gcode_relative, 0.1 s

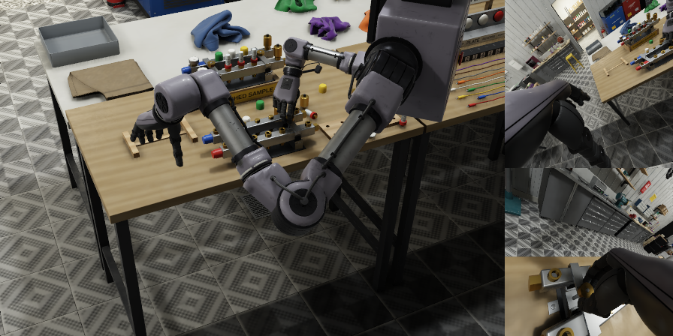R 426 -353 92, 0 0 -100, 0 100 0, 26, tips 15 25 125, 22 66 126, 5 66 125, -11 40 66, -27 38 59. L 480 400 458, 0 0 -100, -82 57 0, 96, tips 15 12 123, 26 -105 124, 5 -106 125, -16 -106 122, -40 -102 103. Base. Camera -135 1454 1335, 29 -74 -61, -93 -36 -1

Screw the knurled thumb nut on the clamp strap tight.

T1 G91 G1 X0.0 Y0.0 Z0.0 A0.0 B0.0 C0.0 S9.5
T1 M100 (thumb) 0.0 7.3 -1.9
T1 M100 (index) -0.7 -3.6 -1.2
T1 M100 (middle) 0.0 -3.2 -1.5
T1 M100 (ring) 0.1 -0.1 -1.4
T1 M100 (little) 0.2 0.1 -1.8
